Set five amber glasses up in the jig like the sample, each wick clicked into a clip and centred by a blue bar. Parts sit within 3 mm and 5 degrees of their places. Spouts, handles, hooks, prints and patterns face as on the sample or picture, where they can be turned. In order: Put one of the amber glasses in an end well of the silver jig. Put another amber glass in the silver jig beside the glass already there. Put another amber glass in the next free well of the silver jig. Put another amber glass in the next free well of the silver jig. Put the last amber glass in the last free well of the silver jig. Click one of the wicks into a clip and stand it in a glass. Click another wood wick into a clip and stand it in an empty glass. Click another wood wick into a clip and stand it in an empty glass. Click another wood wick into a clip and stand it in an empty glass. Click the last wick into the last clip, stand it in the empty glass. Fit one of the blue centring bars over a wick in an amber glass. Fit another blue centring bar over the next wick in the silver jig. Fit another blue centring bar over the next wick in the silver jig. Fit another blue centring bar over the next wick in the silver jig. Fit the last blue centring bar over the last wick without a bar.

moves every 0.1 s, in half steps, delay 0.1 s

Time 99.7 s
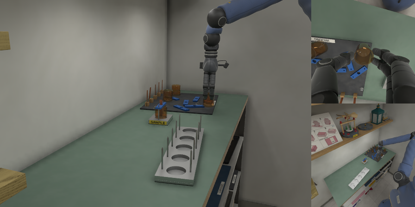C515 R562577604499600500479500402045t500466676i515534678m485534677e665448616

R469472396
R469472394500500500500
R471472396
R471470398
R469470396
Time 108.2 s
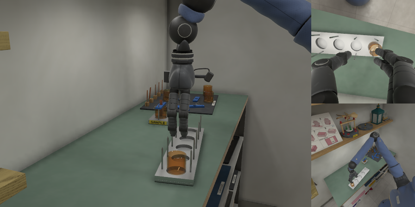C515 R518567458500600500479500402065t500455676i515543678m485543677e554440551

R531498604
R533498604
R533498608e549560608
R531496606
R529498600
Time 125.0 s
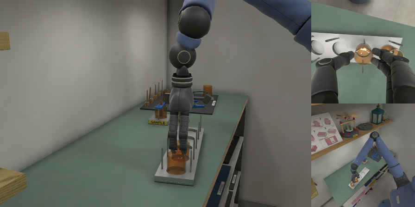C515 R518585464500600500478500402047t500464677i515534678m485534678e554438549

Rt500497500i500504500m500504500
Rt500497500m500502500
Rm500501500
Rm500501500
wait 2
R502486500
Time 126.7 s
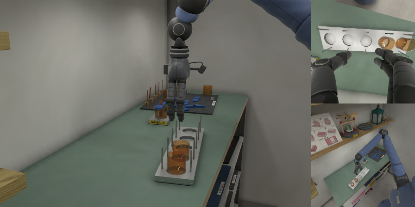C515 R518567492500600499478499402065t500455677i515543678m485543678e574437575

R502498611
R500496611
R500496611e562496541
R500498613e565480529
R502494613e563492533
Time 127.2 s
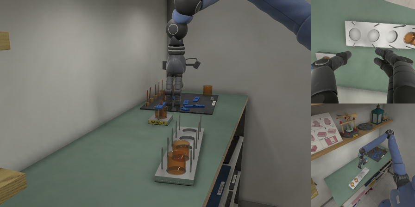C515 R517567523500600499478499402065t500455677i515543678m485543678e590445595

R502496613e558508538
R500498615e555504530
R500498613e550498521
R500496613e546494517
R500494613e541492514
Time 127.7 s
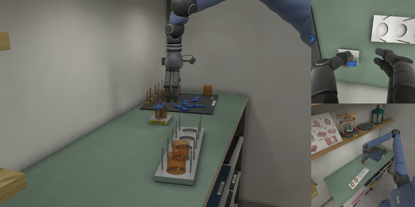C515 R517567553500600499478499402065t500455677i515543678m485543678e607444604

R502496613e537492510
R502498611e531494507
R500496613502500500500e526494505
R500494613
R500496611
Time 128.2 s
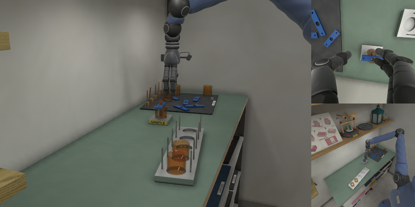C515 R517566584500600499478500402065t500455677i515543678m485543678e618442607

R500496611
R502496611
R502496609
R500496611
R500498611
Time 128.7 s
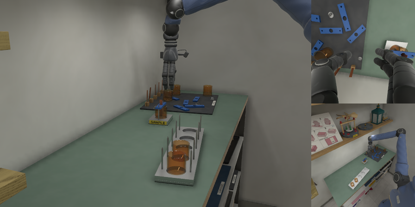C515 R517566614500600500478500402065t500455677i515543678m485543678e622441607

R500498611
R500496611
R500496611
R501500605
R500506593
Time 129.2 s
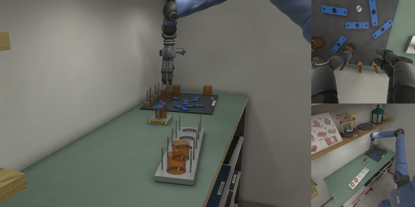C515 R516566644501600500478500402065t500455677i515543678m485543678e619443607

R501522568
R501536542
R502532516
R502522504
R502508498
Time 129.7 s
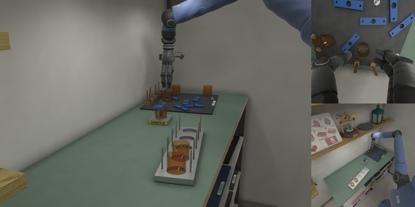C515 R516574658501600500478500402065t500455677i515543678m485543678e613449609

hold
hold
hold
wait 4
R500506500
R500518502t500503500i500497500m500497500
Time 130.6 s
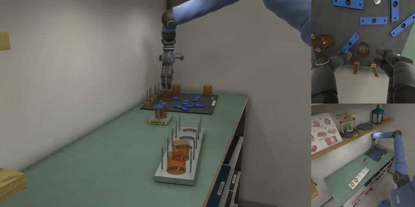C515 R516575658500600501478501402065t500455677i515543678m485543678e613450610

R500532502498502500500m500498500
R500540500m500498500
R502534500500500500500t500504499i500497500m500497500
R502518498t500501500i500499500m500499500
R502504496
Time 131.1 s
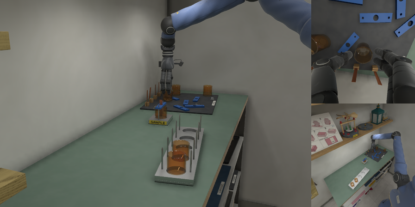C515 R515584658501600500478500403060t500458677i515541678m485541678e611455612

R502500498
hold
Rt500504500i500496500m500496500
R502496498t500512500i500488500m500488500
hold
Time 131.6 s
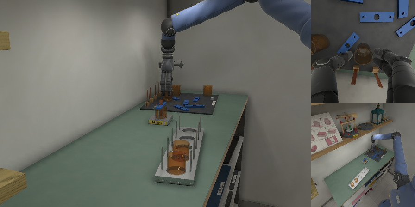C515 R515585658501600500478500402057t500459677i515539678m485540678e611456612

Rt500502499i500498499m500499499
Rt500505498i500498499m500498499
Rt500510496i500494497m500495498
Rt500511497i500493498m500493498
Rt500511497i500490498m500491498
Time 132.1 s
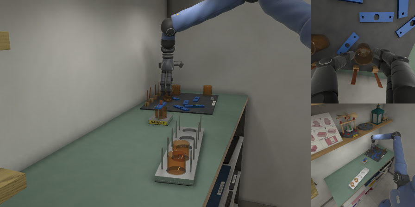C515 R515585658501600500478500402046t500466676i515534678m485534678e611456612

hold
hold
Ri500491498
hold
R502494498
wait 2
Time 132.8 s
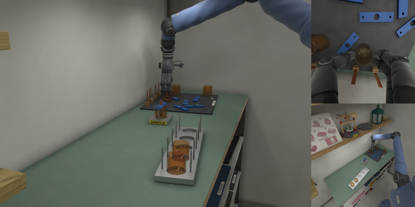C515 R515585658501600500478500402044t500466676i515533678m485533677e611456612

hold
R502484500
R502472496
R502456478e499480488
R505444454
R508440428
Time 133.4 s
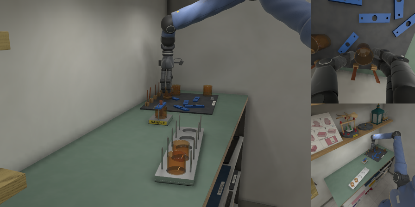C515 R515580656500600500478500402044t500466676i515533678m485533677e612452611

R508444408
R509450400
R507454400
R507458394
R508460392
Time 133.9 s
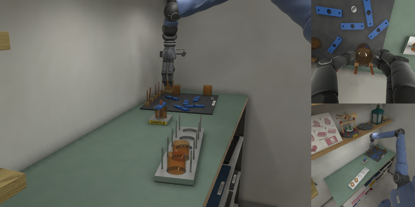C515 R516566633500600501478501402044t500466676i515533678m485533677e621442607

R508464392
R508470390
R508476388
R508482388
R506486388
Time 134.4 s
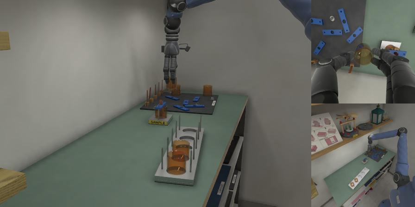C515 R518558604500600501478501402044t500466676i515533678m485533677e625437605

R508490388e480502496
R508494388e476504495
R506496388
R506498386
R508498386500500500500
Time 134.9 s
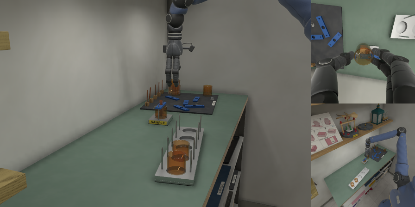C515 R519557574500600501478501403044t500466676i515533678m485533677e621436603

R508496388
R508498386e453508487
R506498390e451506485
R506496390e448506480
R506496388e444502476
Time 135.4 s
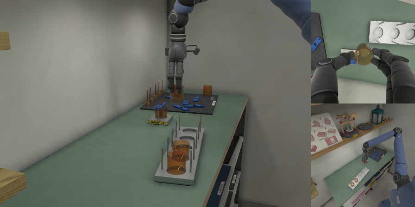C515 R520557544500600502478502403044t500466676i515533678m485533677e609437599

R508498388e443498470
R508496388e442494462
R508498386e441490453
R506496388
R506498390
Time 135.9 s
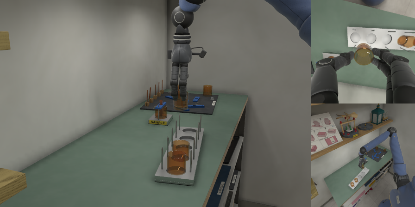C515 R522557513500600501478502403044t500466676i515533678m485533677e593433587

R506506390
R505520398
R504550424
R503574458
R503574486
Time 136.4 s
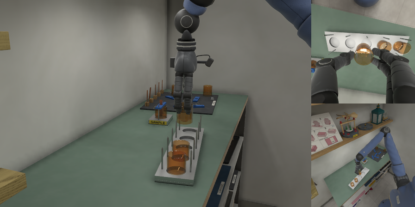C515 R523563487500600502478502403044t500466676i515533678m485533677e577429569

R502560496
R502540500
R502522500
R502506498
R502500498
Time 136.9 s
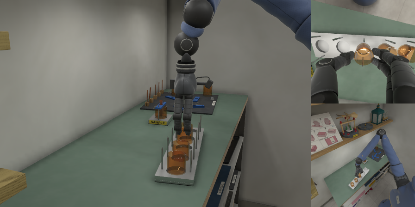C515 R523578485501600500478500403044t500466676i515533678m485533677e569436568

R502498500
hold
hold
hold
hold
R502504498
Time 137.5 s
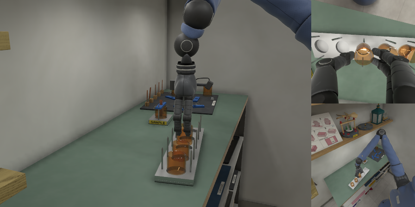C515 R523578485500600500477500403044t500466676i515533678m485533677e569436568

R502514500
R502520500
R502520500
R502516498
R502512498
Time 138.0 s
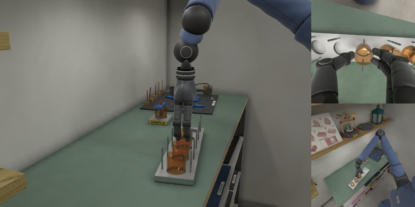C515 R523583485501600500477500403044t500466676i515533678m485533677e566438567

hold
hold
R504496500
hold
hold
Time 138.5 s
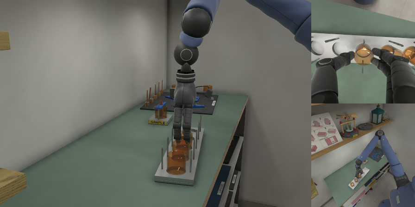C515 R523585485501600500477500403044t500466676i515533678m485533677e565439567

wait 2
Rt500505499i500495499m500496499
Rt500499500i500499500m500499500
Rt500499500i500502500m500502500
Rt500498500i500503500m500503500
R502498498t500497500i500504500m500504500
hold
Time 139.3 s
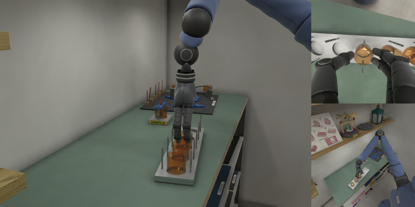C515 R523585485500600500477500403049t500464676i515535678m485535678e565439567

hold
Ri500502500
hold
Ri500502500
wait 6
R502486500
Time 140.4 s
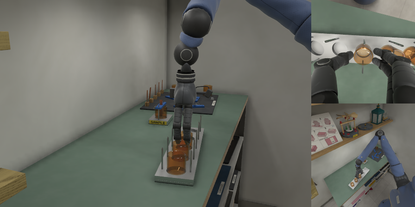C515 R523585485500600500478500403054t500461676i515538678m485538678e565439567

R502472500
R502446500
R504428504t500495500i500504500m500504500
R505424533t500494500i500505500m500506500
R505436567e564492557
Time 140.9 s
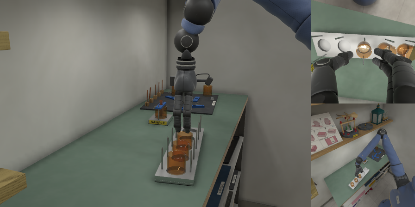C515 R523573486500600500478500403059t500459676i515541678m485540678e571435569

R506462595
R505486607
R506498613
R506498613
R506498611e564522559
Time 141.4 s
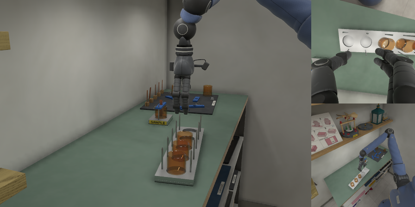C515 R524567513500600499478499403065t500456676i515543678m485543677e589439589

R506498611e565512549
R506496615e566506541
R506496615e565502533
R506498615e562496525
R506498615e558492518
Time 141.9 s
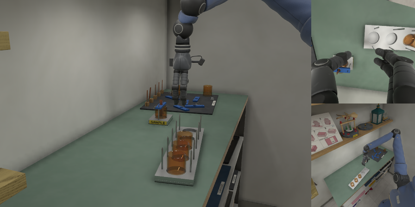C515 R524567543500600499478499403065t500455676i515543678m485543677e608443603

R506496613e551490514
R506496615e547488509
R506496611502500500500e542490506
R506498613e536492504
R506496611
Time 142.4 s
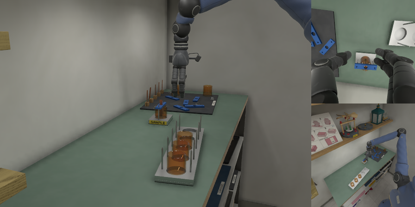C515 R526567574500600499478499402065t500455676i515543678m485543677e623440607

R506496611
R506496613
R506496611
R506496611
R506496613
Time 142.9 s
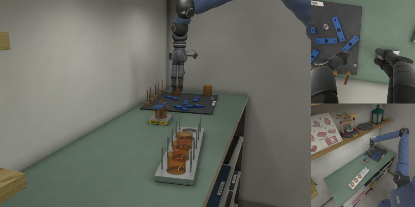C515 R526567602500600499478500402065t500455676i515543678m485543677e630438607

R504496613
R504496611
R504498611
R506498611
R504496611
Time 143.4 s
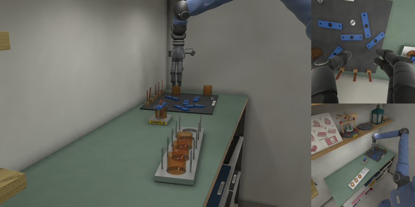C515 R527567636501600500478500402065t500455676i515543678m485543677e630439608

R504496611
R504498611
R504498611
R504496611
R504498611
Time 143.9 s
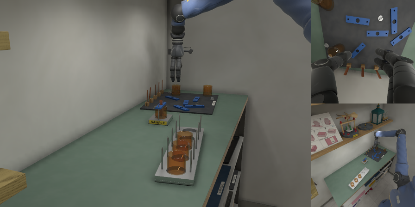C515 R529566666501600500478500402065t500455676i515543678m485543677e623443609

R505500605502500502500
R504506595
R505520569502500500500
R502536540
R502534518
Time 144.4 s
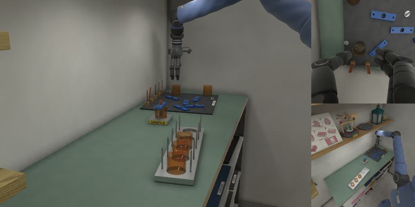C515 R529570691500600499478499402065t500455676i515543678m485543677e611452610

R502522504
hold
R502500496
hold
hold
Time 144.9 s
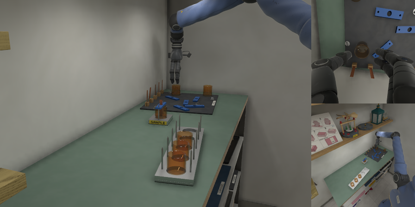C515 R529574692500600500478500402065t500455676i515543678m485543677e610456612

hold
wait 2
R502506500
R502520504t500503500i500497500m500497500
R501534506i500498500m500498500
R502538504i500497500m500497500
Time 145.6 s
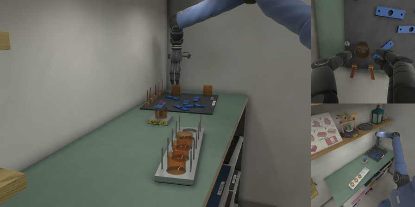C515 R529577693500600500478500402064t500456676i515543678m485543677e609458613

R502532500t500503500i500497500
R502520498t500500501i500499500
R502506498
Rt500499500
hold
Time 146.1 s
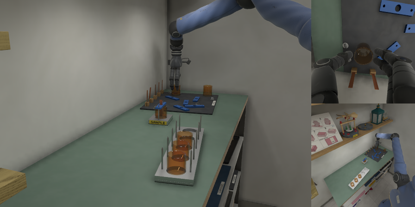C515 R529585694500600500478500402059t500458677i515540678m485540678e609463615

Rt500505499i500496500m500496500
Rt500512500i500488500m500489500
Rm500489500
Rt500501500i500499500m500499500
Rt500504498i500498499m500499499
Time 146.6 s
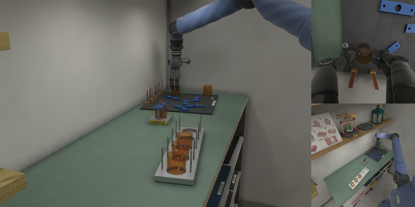C515 R529584694500600500478500402046t500465677i515534679m485533678e609463615

Rt500509497i500494498m500496499
Rt500510497i500493498m500494499
Rt500511497i500490498m500491498
hold
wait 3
R502494498
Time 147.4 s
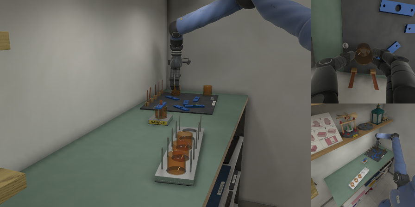C515 R529585694500600500478500402044t500466676i515533678m485533677e609463615

hold
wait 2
R500484498
R501472494
R503460474
R502456448
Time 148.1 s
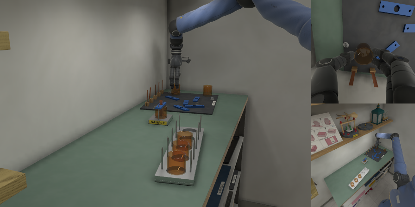C515 R529582693500600500478501402044t500466676i515533678m485533677e609461614

R503460420
R503468400e531460489
R502472390
R502472388
R500472389
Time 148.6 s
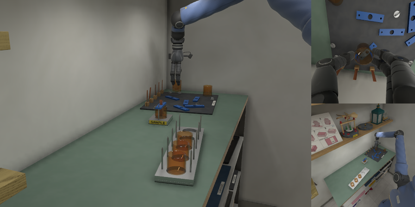C515 R529573672500600501478501402044t500466676i515533678m485533677e620448611

R500472389
R502472388
R502472388
R500472387
R500472387
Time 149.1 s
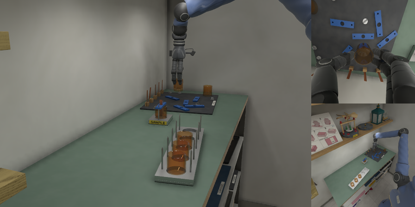C515 R529567643500600501478501402044t500466676i515533678m485533677e630439608

R500474389
R500476387
R500478387
R502480390
R502484388
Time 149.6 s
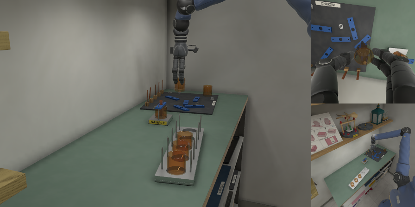C515 R528561613500600501478501402044t500466676i515533678m485533677e634435606

R500484385
R500488389
R500490387
R500492387e464502494
R502494386e458504494
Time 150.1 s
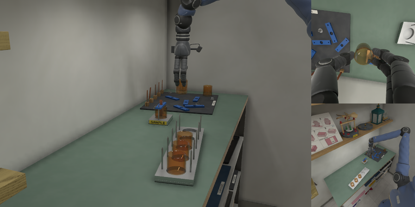C515 R528558583500600501478501402044t500466676i515533678m485533677e631435605

R502496388
R502498390498500500500
R500496389
R500496387
R500498385e438506479
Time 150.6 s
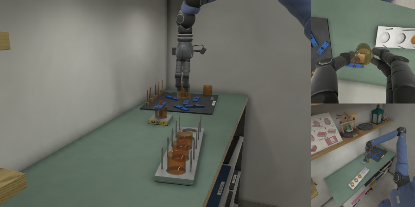C515 R528557556500600501478501402044t500466676i515533678m485533677e620435603

R502498386
R500496385
R500498387498498500500
R500508391
R501522398
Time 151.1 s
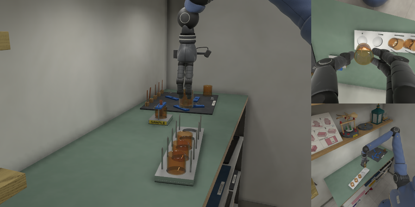C515 R527557522500600501478501402044t500466676i515533678m485533677e602434594

R502550428e435514469
R500572460e441530486
R502574484e452542501
R502562496
R502542498
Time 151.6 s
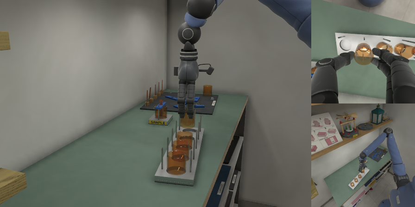C515 R527572505501600501478501402044t500466676i515533678m485533677e585437585

R502522498
R502506498
R502500500
hold
R502496500
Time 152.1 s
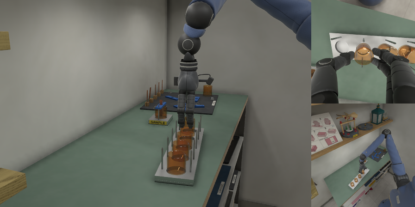C515 R527579505501600500478500402044t500466676i515533678m485533677e581441586

hold
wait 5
R504498500
hold
hold
hold
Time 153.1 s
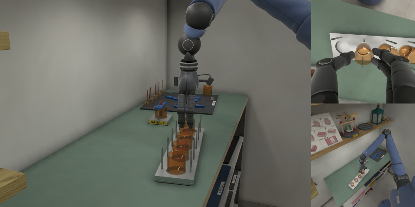C515 R527579506501600500478500402044t500466676i515533678m485533677e582441586

R502496498
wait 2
R502504500
R502512500
R500516500
R502518498
R502516498
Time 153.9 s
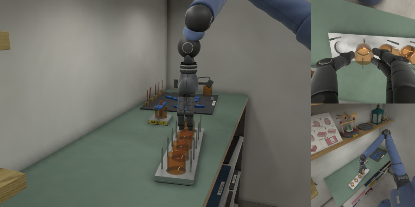C515 R527582506501600500478500402044t500466676i515533678m485533677e580443586

R502510498
R502504500
hold
hold
hold
